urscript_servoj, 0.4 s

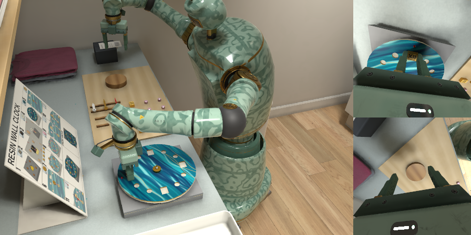R joints 145 62 -102 108 -115 129 -66, 502 -321 164, 1 0 -100, -92 40 -1, 80. L joints 137 57 -117 86 139 -107 60, 591 388 66, -1 0 -100, 0 -100 0, 25. Torso joints 129. Base. Camera 676 1110 820, -25 -76 -60, -95 31 1
servoj([2.5286, 1.0818, -1.7750, 1.8803, -2.0152, 2.2475, -1.1559]) # right
rq_move(70) # right
servoj([2.3954, 0.9873, -2.0345, 1.5037, 2.4254, -1.8701, 1.0453]) # left
rq_move(198) # left
set_torso([0.129])
set_base([0.000, 0.000, 0.0000])

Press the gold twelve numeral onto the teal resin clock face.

servoj([2.5280, 1.0776, -1.7750, 1.8768, -2.0149, 2.2477, -1.1556]) # right
servoj([2.3737, 0.9927, -2.0325, 1.5064, 2.4054, -1.8484, 1.0333]) # left
rq_move(255) # left
set_base([0.000, 0.000, -0.0005])
